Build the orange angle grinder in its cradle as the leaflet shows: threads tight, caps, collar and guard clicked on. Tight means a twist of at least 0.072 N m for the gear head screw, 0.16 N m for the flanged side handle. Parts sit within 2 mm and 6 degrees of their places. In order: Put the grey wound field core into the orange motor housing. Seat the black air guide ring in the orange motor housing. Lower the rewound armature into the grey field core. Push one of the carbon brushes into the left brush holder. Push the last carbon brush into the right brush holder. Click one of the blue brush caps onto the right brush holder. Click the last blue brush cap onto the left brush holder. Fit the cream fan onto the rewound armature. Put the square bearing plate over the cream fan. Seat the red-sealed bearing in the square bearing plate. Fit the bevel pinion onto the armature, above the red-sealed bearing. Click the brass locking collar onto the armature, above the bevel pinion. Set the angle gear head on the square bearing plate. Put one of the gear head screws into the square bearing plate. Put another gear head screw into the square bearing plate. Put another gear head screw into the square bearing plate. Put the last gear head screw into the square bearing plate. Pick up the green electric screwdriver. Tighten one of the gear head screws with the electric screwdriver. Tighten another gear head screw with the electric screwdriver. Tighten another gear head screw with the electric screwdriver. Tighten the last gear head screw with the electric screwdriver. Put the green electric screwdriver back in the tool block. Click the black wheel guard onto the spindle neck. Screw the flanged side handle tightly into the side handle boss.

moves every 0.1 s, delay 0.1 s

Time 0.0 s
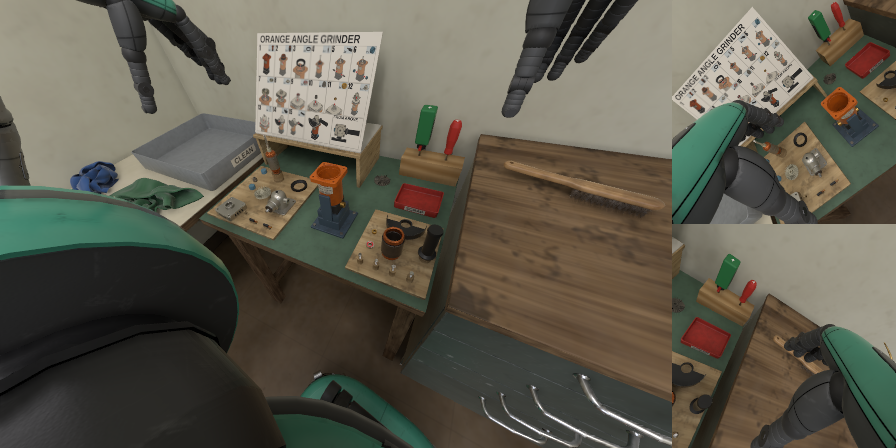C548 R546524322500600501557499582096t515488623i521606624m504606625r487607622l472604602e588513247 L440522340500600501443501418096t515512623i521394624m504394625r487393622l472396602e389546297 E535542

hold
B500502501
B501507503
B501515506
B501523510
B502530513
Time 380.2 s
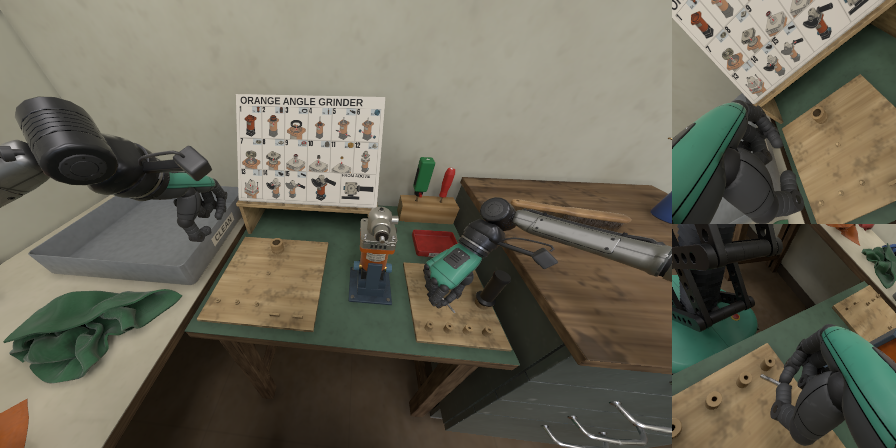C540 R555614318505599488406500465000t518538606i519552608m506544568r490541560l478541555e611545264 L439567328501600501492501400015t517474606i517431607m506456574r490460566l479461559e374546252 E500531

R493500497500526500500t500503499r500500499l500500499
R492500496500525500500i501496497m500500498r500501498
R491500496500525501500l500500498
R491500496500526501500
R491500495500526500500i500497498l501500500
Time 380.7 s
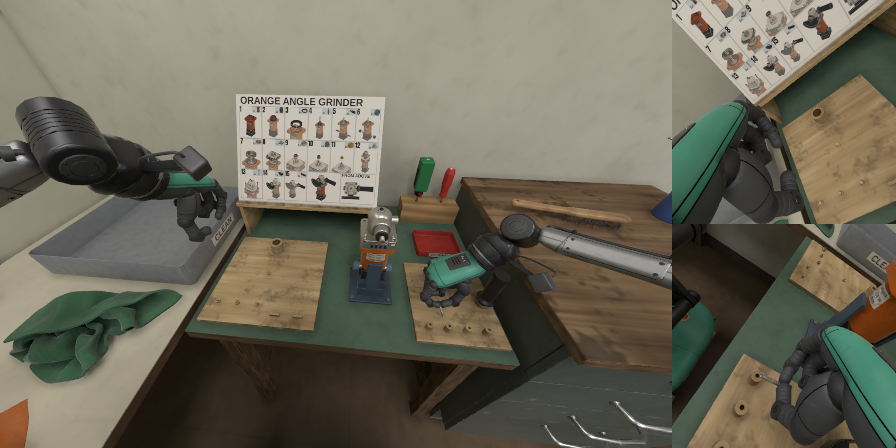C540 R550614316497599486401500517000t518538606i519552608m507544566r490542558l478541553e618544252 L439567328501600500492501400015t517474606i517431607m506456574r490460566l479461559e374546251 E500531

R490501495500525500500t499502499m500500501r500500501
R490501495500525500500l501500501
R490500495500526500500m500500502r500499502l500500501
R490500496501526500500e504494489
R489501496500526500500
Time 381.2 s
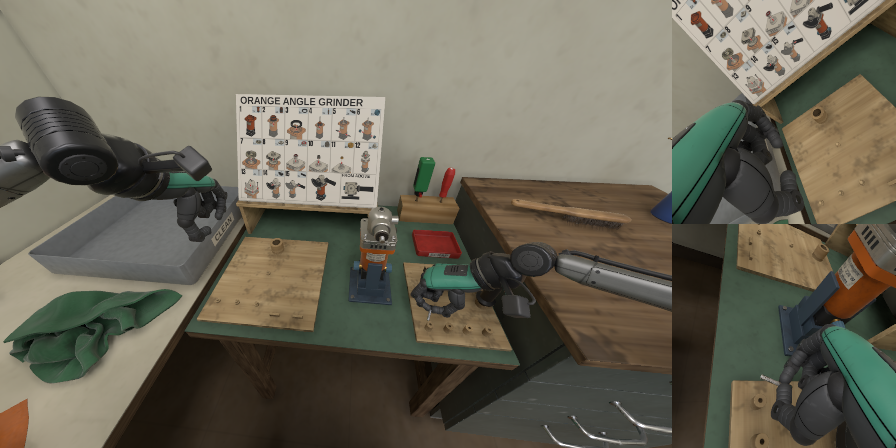C540 R545614314492599488418500557000t517538606i519552608m507544567r490542559l479541554e621542245 L439567328501600500492501400015t517474606i517431607m506456574r490460566l479461559e374546251 E500531

R483501496500526501500
R476503497500525501500t501503499
R470504499500525500500i501496497m500500499r500501499
R465504500500526500500m500500498r500501498l501500499
R459503502500526500500t500503499
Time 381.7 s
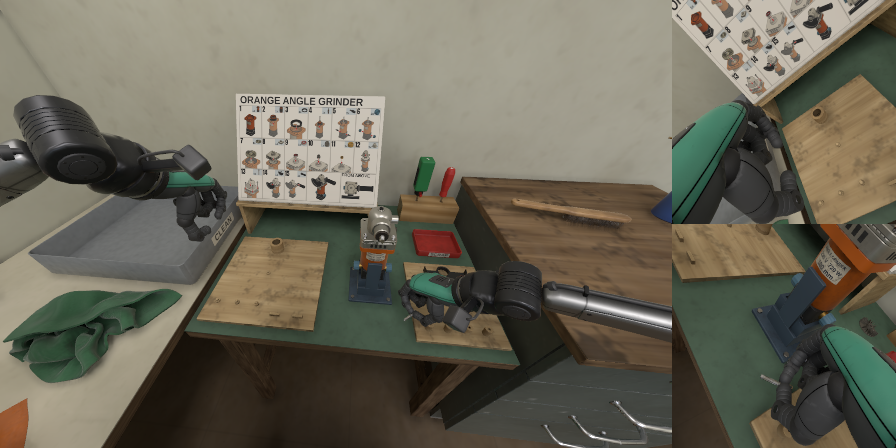C540 R533616312486599494456500590000t517538606i519552608m507544567r490542560l478541554e618545251 L439567328501600501492501400015t517474606i517431607m506456574r490460566l479461559e374546252 E500531

R454503504501524500500m500500498r500500498l500500499
R449502506501519500500e460525551
R446501508501515500500e453523550
R446500512500511499500e448521545
R447501515500508500500e447518538
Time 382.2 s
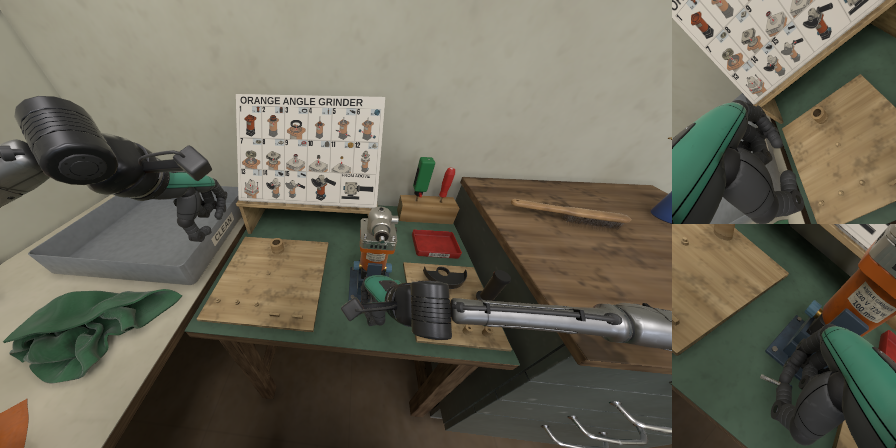C540 R509617315484599500489498599000t517538606i519552608m507544565r490542558l478541553e603556271 L439567328501600501492501400015t517474606i517431607m506456574r490460566l479461559e374546252 E500531

R450501522500505500500e449512531
R454501529e451507525
R457501533e454504520
R460503533e457503516
R470508531e465503510
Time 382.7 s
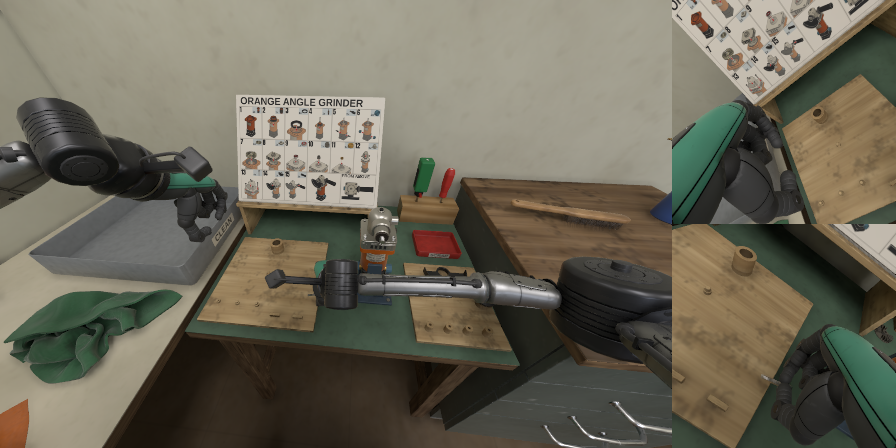C540 R483618328484599500497499600000t517538606i519552608m507544565r490542558l478541553e576562287 L439567328501600501492501400015t517474606i517431607m506456574r490460566l479461559e374546252 E500531

R482513527
R492516517
R498516508
R501510502
R501504500t500502499i501497498
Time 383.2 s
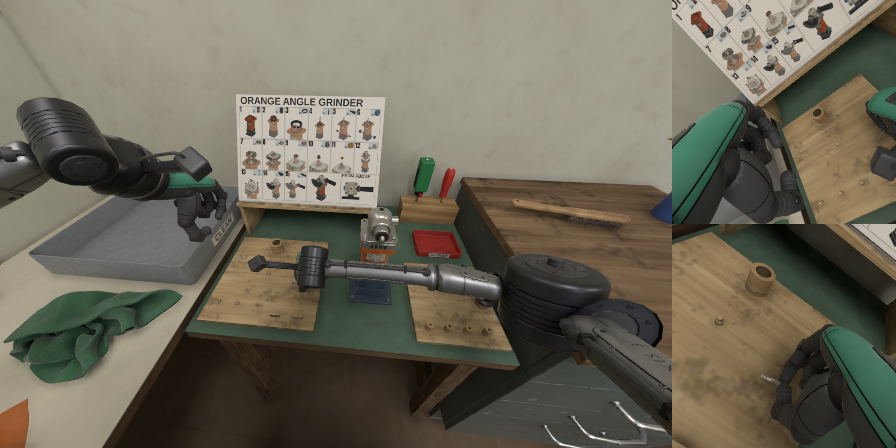C540 R473624339484599500497499600000t517538606i519552608m507544565r490542558l478541553e563564289 L439567328501600501492501400015t517474606i517431607m506456574r490460566l479461559e374546252 E500531

R501501500m500500502r500500501
Ri500497498r500500502l501500501
Rm500500502
R500502500m500500502l501500501
R500504500
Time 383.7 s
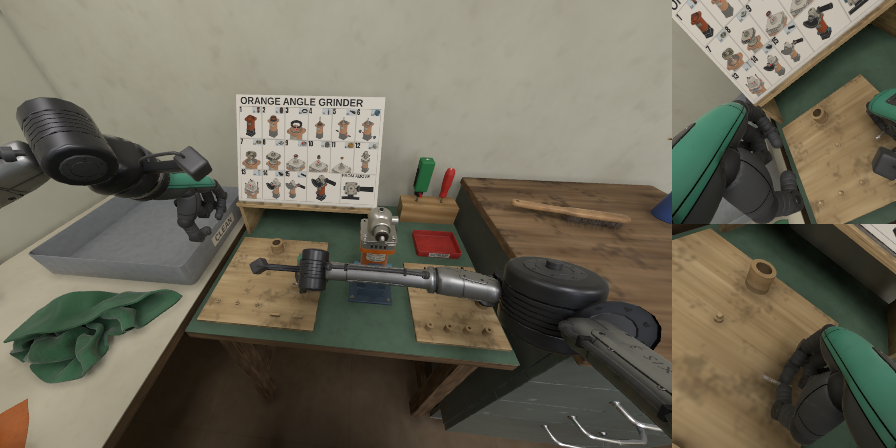C540 R473625339484599501497499600000t517538606i519552608m507544566r490542559l479541554e563565289 L439567328501600501492501400015t517474606i517431607m506456574r490460566l479461559e374546252 E500531

R500504500
R500502500
R500502499
Rt500501500i500498499
R500501500i500499500
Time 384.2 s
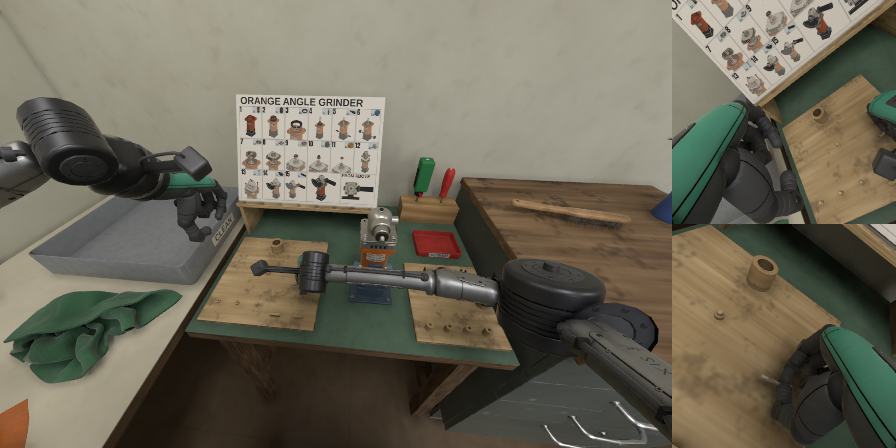C540 R473627339484599501497499600000t517538606i519552608m507544568r490542560l479541554e563566289 L439567328501600501492501400015t517474606i517431607m506456574r490460566l479461559e374546251 E500531

Rt500499500i500501500
Rt500498500
Rt500497500i500502500
Rt500496500i499504500
Rt500494500i499509500m500500502r500499503l500499502
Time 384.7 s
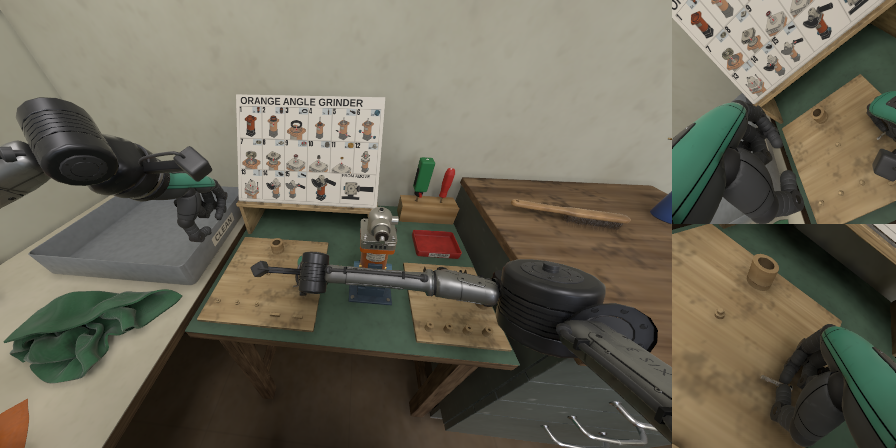C540 R473628339484599501497499600000t517536606i519553608m507544568r490542560l479541554e563566289 L439567328501600501492501400015t517474606i517431607m506456574r490460566l479461559e374546252 E500531

Rt500496500m500499504r500499505l500499504
Rl500499504
Rm500500504r500499503
Rl500500502
hold
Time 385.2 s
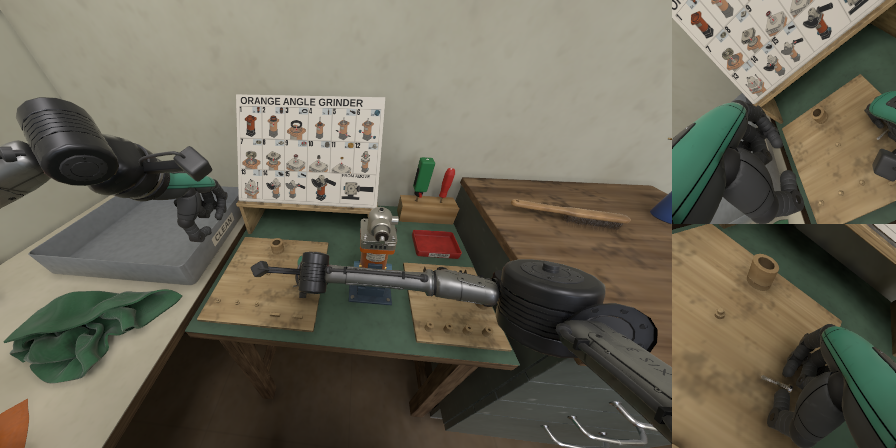C540 R473628339484599501497499600006t517531606i518562608m507543572r490541565l479539558e563566289 L439567328501600501492501400015t517474606i517431607m506456574r490460566l479461559e374546252 E500531

Rr500500501
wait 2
R501490499
R501481499
R501474500e503487505
R501470500500500499500e503485506
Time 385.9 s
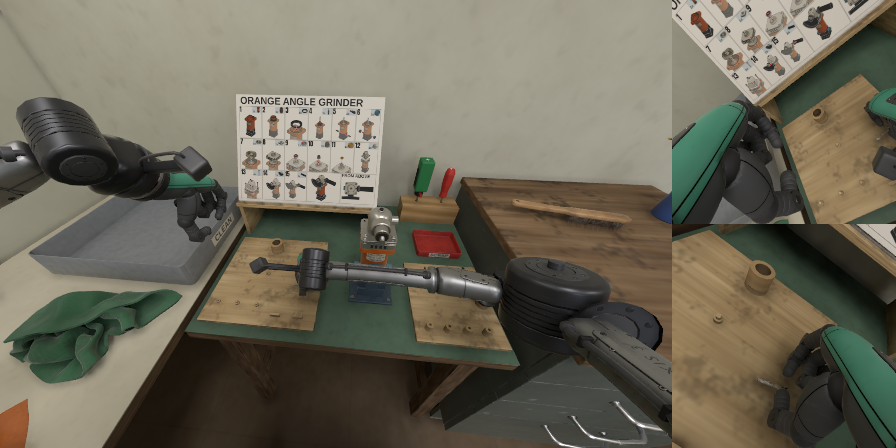C540 R473624339484599501497499600007t517531606i518562608m507544574r490540566l478539560e564565289 L439567328501600501492501400015t517474606i517431607m506456574r490460566l479461559e374546251 E500531

R503460499e506482506
R507451497500500498500e509478506
R514443497500499498500e514474504
R520441495500499498500e519473502 L502501500
R528442493500499498500e524474499 L509507502500499500500
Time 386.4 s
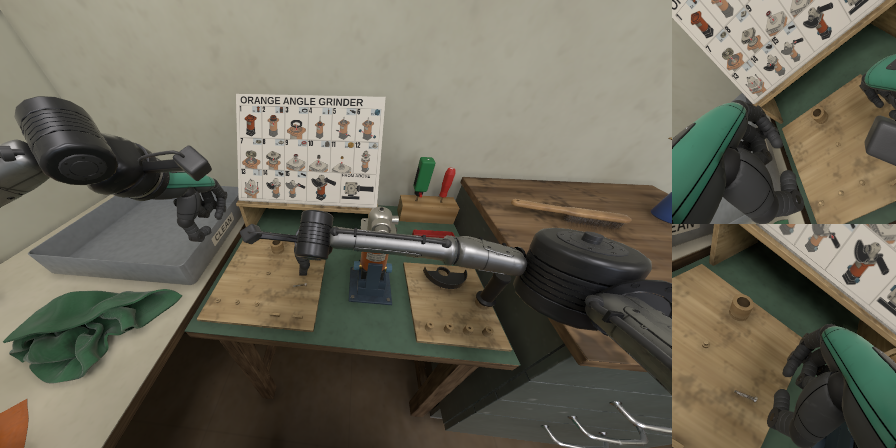C540 R477601338486599501497498600007t517531606i518562608m507544574r490540566l478539560e568554292 L439567328501600501491501400015t517474606i517431607m506456574r490460566l479461559e374546251 E500531

R534446491499499497500e529476495 L517515505500498500500t500497500i500502500
R541450490499499497500e533477490 L524525508500496500500t500495500i500504501
R547455489e537479485 L528534509500495500500i500505501
R552462487500499498500e541483479 L531542509500495500500i500505500
R555467486500499497500e543486473 L532547509501495500500
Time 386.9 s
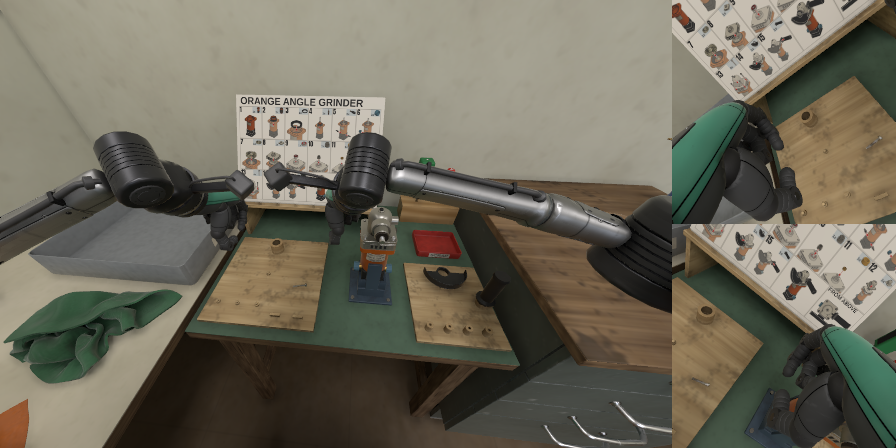C540 R499571332490599502495498600007t517531606i518562608m507544574r490540566l478539560e590540285 L450580331501600500498500400009t517470607i517436608m506456574r490460566l479461559e381556261 E500531

R557472486 L531549510501495501500t500499500
R559478485499499498500 L530550509501495500500t500502499i500502499
R562485484499499497500 L529551509501495500500t501499498i501504498m500500498r500499498l500500498
R563490484499500497500 L527550508501495500500t500501500i500501500m500500501r500499500l500500501
R564497485499500497500 L522545506500495500500t500498500i500501500m500500499r500500499l501500500
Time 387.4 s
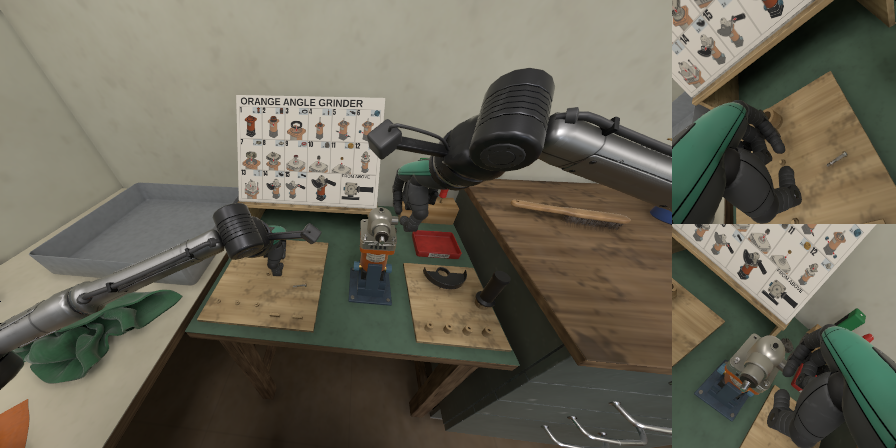C540 R527560326494600502494498600007t517531606i518562608m507544574r490540566l478539560e608537269 L464605336501600500506500400007t517470606i518439607m506456573r490460566l479461559e392567268 E500531

R563503485500499497500 L516538505500496500500t500499501i500498501m500500501r500500501l500500501
R561511484500499498500 L509529503e510510502
R557519485500499498500 L504521501501499500500r500500501
R547527488 L500511500
R534531492499500498500
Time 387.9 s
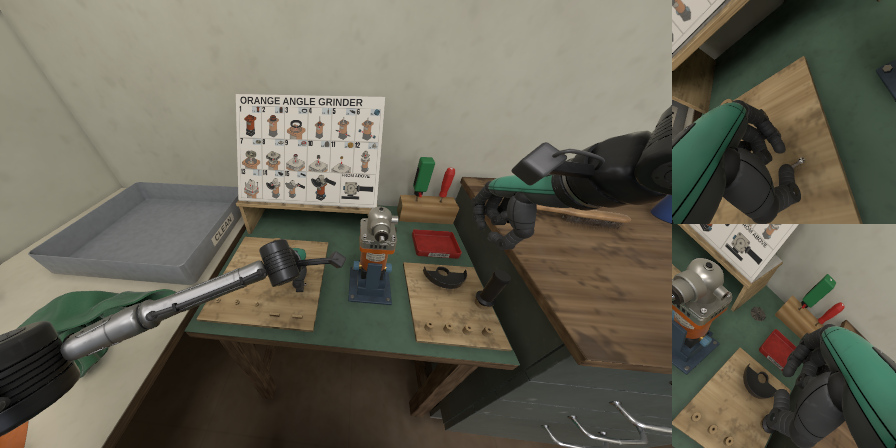C540 R560563317498600502492498600007t517531606i518562608m507544574r490540566l478539560e623534234 L472623338501600500511500401005t518468606i518438608m506456574r490459566l478461560e401575270 E500531

R520529495499500498500
R511522497
R505512499
hold
L500499500
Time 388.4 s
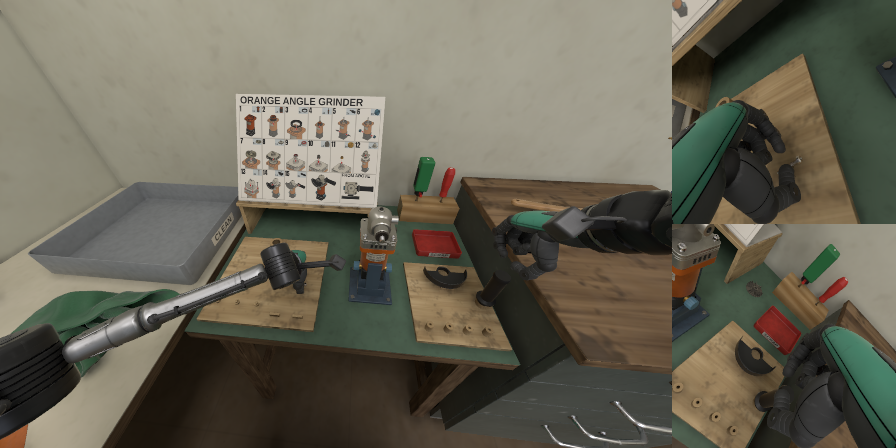C540 R571576315500600501492499600007t517531606i518562608m507544574r490540566l478539560e624531221 L472624338501600500512500401005t518468606i518438608m506456574r490460566l478461560e401576269 E500531

hold
hold
L500501500500501500500
L500502500
L499503500500502500500
L500504500
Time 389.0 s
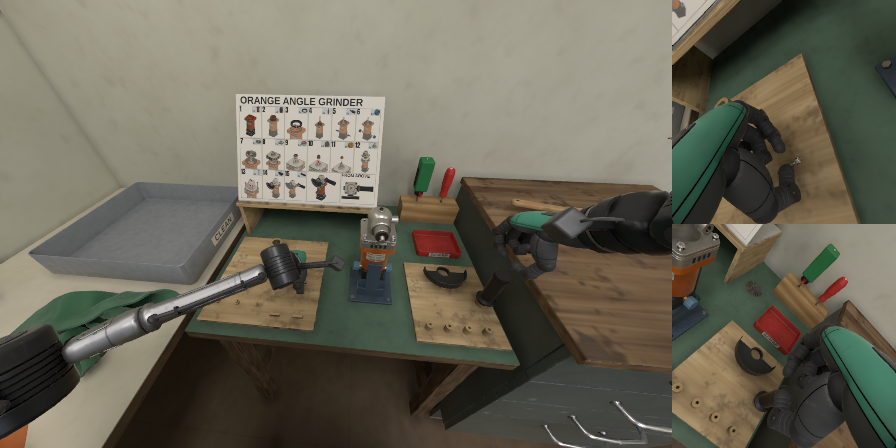C540 R571576315500600501492499600007t517531606i518562608m507544574r490540566l478539560e624531221 L472625338501600500510500401005t518468606i518438608m506456574r490460566l478461560e401576269 E500531

L500505500
R500500499 L500505500
L500505500
L500505499
L500504499
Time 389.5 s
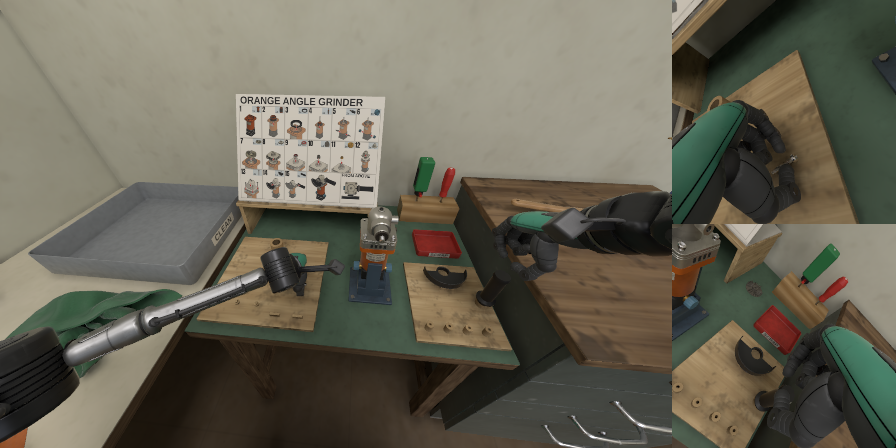C540 R571576315500600501492499600007t517531606i518562608m507544574r490540566l478539560e624531221 L472628338501600500509500400005t518468606i518438608m506456574r490460566l478461560e401576269 E500531

L500503500
L500503501
L500502500
L500502500
Lt500497500i500503500
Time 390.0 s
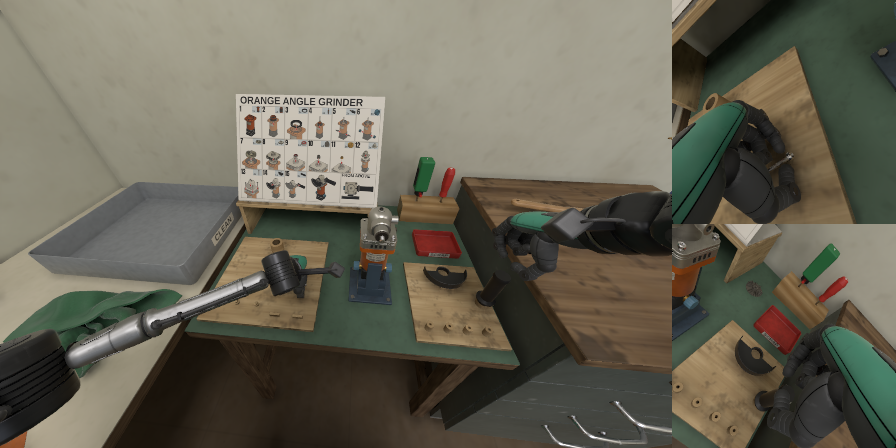C540 R571576315500600501492499600007t517531606i518562608m507544574r490540566l478539560e624531221 L472629338501600500509500400005t518468606i518439607m506456574r490460566l478461560e401577268 E500531

Lt500495500i500504500
Li500504500
Li500504500
L500501499i501504501
Lt500499500i501504501
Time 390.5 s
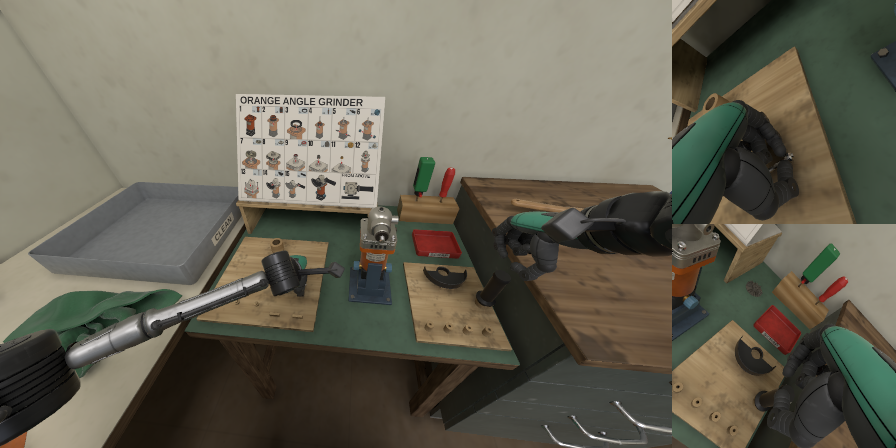C540 R571576315500600501492499600007t517531606i518562608m507544574r490540566l478539560e624531221 L472629339501600501509501400000t518463606i519444607m507456574r490460566l478461560e401577268 E500531

Lt500498500i501504500
L500500500t500498500i500504500
Lt500501500i499500500
Lt500499499i500501499m500500499r500500499l501500499
Lt500498498m500500497r500500497l501500497
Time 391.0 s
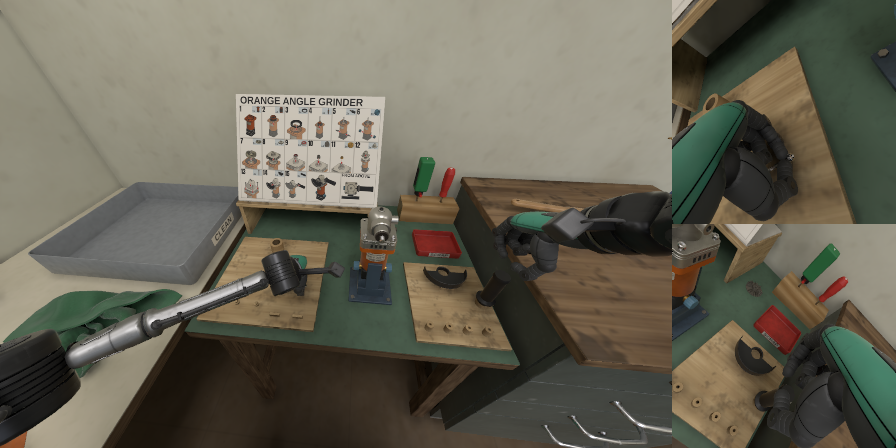C540 R571576315500600501492499600007t517531606i518562608m507544574r490540566l478539560e624531221 L472629338501600500509500400000t518463607i519447608m507456574r490460566l478461560e401577268 E500531

Li500502500
Lt500498499i500502500m500500497r500500497l500500498
Lt500497499i500503499m500500497r500500497l500499498
Lm500500497r500500497l500500498
Li501503498m500500497r500500497l500499498
